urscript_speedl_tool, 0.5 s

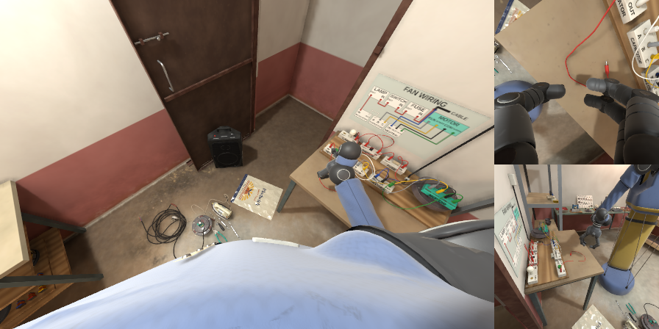R 446 768 415, 20 97 12, 98 -21 7, 31, tips 0 -30 158, 15 24 160, -15 24 160. Base. Camera 1674, 0 84 54, 100 0 0

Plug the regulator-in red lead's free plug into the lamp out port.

speedl(in_tool([0.004, 0.047, -0.013, 0.02, 0.06, -1.65]), a=5)
rq_move(217)
set_thumb([0.000, 0.006, 0.000])
set_index([0.000, -0.005, -0.001])
set_middle([0.000, -0.002, 0.000])
set_base([0.000, 0.000, 0.000])
